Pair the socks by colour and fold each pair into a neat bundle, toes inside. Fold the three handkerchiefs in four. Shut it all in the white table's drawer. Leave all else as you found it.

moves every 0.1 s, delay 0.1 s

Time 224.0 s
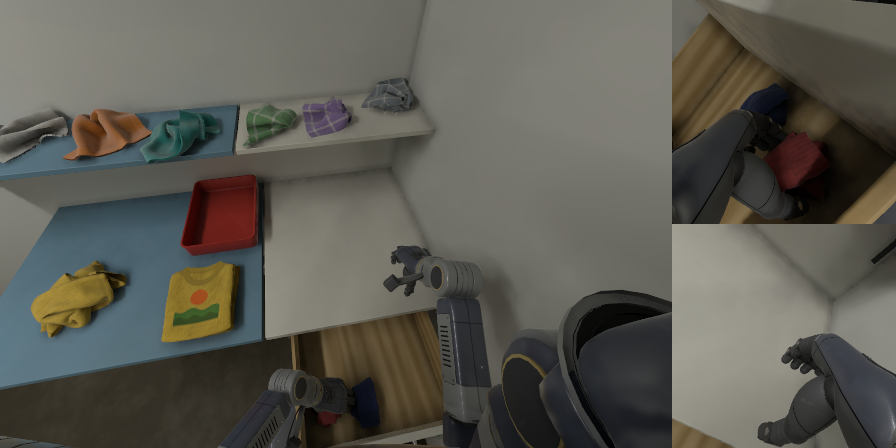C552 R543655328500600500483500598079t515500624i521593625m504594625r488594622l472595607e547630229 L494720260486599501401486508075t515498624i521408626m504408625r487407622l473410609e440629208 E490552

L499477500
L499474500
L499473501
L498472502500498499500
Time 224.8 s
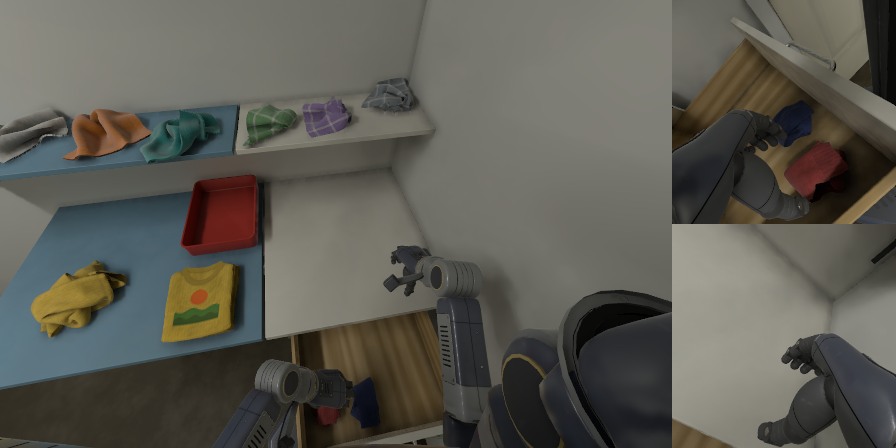C552 R543655328500600500483500598079t515500624i521593625m504594625r488594622l472595607e547630229 L493697262489599501401489503075t515498624i521408626m504408625r487407622l473410609e440625199 E490552

L496477505500496498500
L496481504500497498500
L497486503500498499500
L498493501
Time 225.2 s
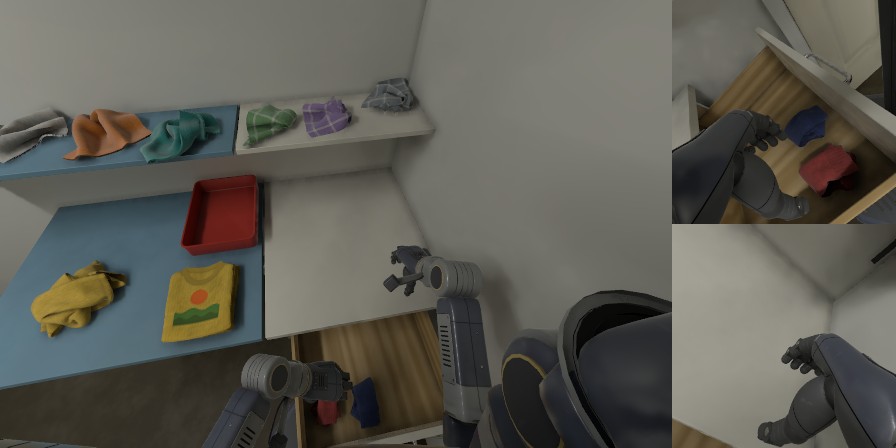C552 R543655328500600500483500598079t515500624i521593625m504594625r488594622l472595607e547630229 L492687265493600500400493498075t515498624i521408626m504408625r487407622l473410609e441623197 E490552

L499498500
hold
hold
L495496505500497499500t500496500i500503500m500504500r500504500l499503500
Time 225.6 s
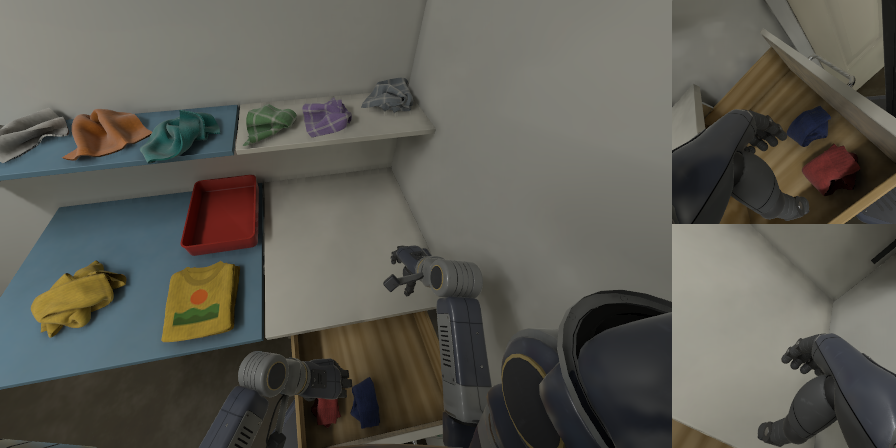C552 R543655328500600500483500598079t515500624i521593625m504594625r488594622l472595607e547630229 L491685265493600500400493497075t515498624i521408626m504408625r487407622l473410609e441623197 E490552

L490492512500494499500t500488500i500510500m500512500r500512500l499511500
L486488518500492499500i500510500m500512500r500512500l499510500
L484485522501490499500t500489500i500510500m500512500r500512500
L482482524501488499500t500490500i500511500m500512500r500512500l500508499
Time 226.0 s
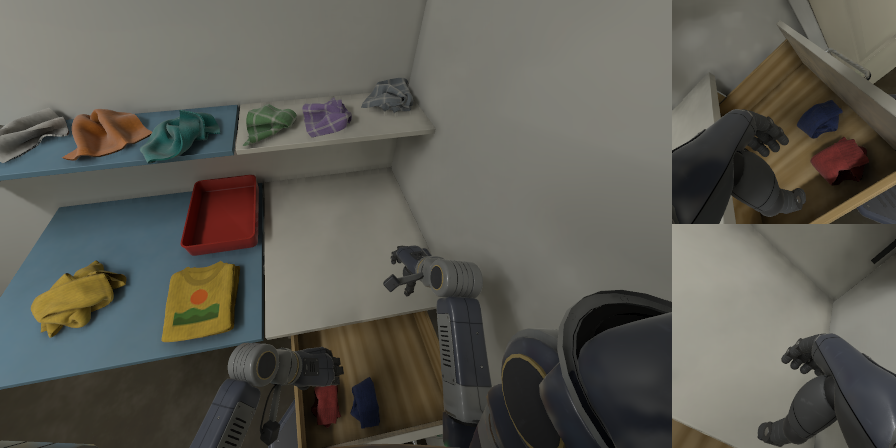C552 R543655328500600500483500598079t515500624i521593625m504594625r488594622l472595607e547630229 L488681270494600499401494489057t515489624i521416626m504418625r487417622l473421610e442624198 E490552

L480480526500488498500t500490500i500512500m500512500r500512500l500504500
L480479528500488498500t500491500i500506500m500505500r500505500l500505500
L481478528501487499500t500497500i500506500m500504500r500504500l500503500
L482478527501487499500t500497500
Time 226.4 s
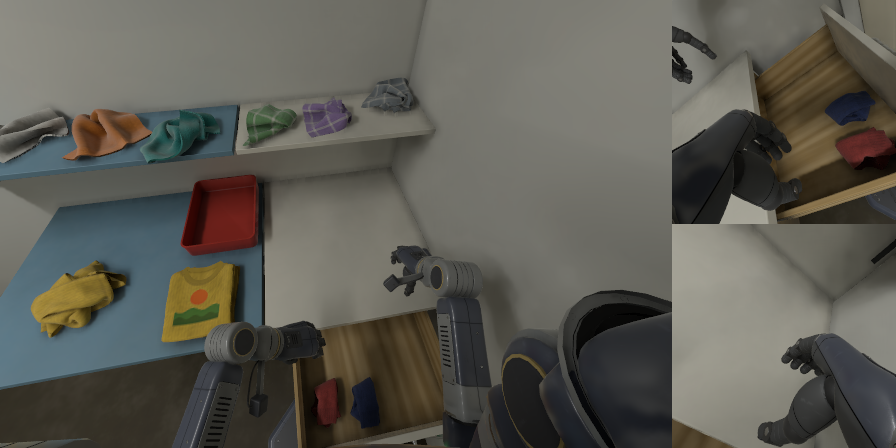C552 R543655328500600500483500598079t515500624i521593625m504594625r488594622l472595607e547630229 L479671284497600499405497469032t515476625i521429626m504430625r487430622l472427609e445627203 E490552

L483478526501487499500t501494498i500506498m500504499l500502500
L483477526501487498500t500498500i500501500m500501500
L484476527501487498500
L485476526501487499500
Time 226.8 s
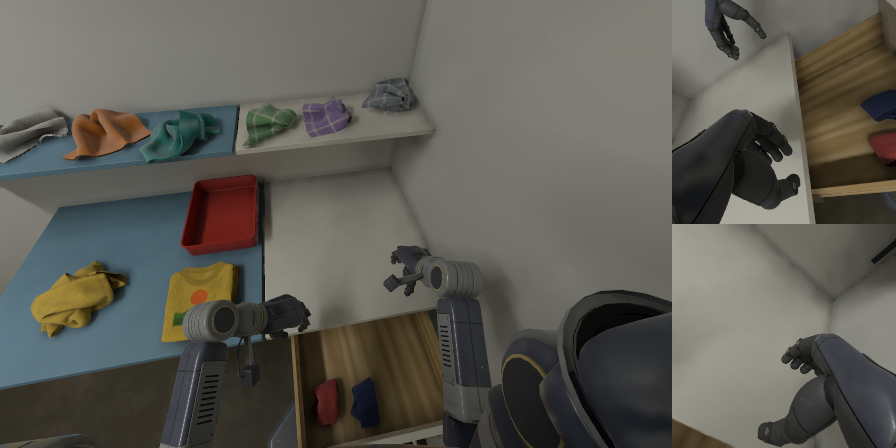C552 R543655328500600500483500598079t515500624i521593625m504594625r488594622l472595607e547630229 L472662295499600500412499452024t515472624i521434625m504433625r487432622l472429609e447630211 E490552

L486476525501488499500m500499500
L487475525501488499500
L487473525502488499500
L487472524502488498500
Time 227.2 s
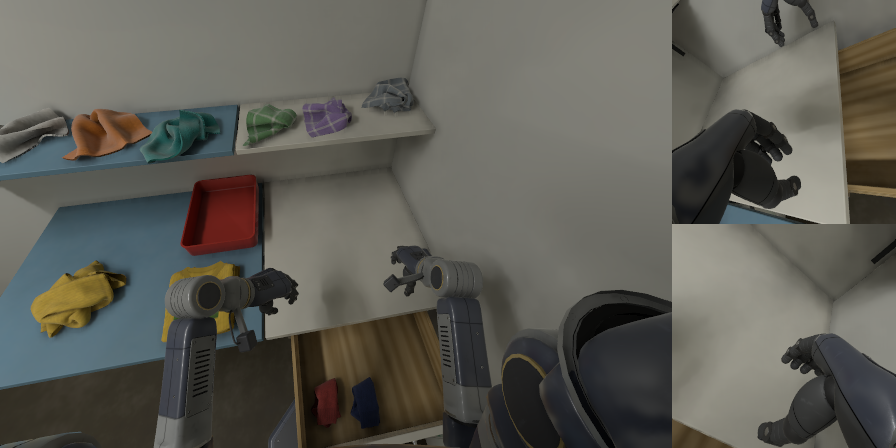C552 R543655328500600500483500598079t515500624i521593625m504594625r488594622l472595607e547630229 L466650308501600501424501434027t515474625i521432626m504432625r487432622l472429609e446632222 E490552

L488472523502487498500
L488471523502487499500
L489470523503488499500
L489470523503488499500
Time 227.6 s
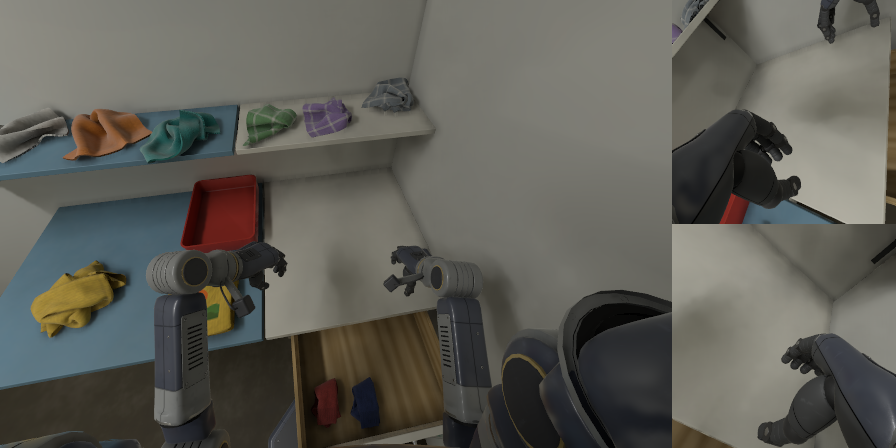C552 R543655328500600500483500598079t515500624i521593625m504594625r488594622l472595607e547630229 L461639318502600504437505423027t515474625i521432626m504432625r487432622l472429609e444633235 E490552

L489470523502488499500
L490470523502488499500
L490470523502488499500
L490471524502488498500
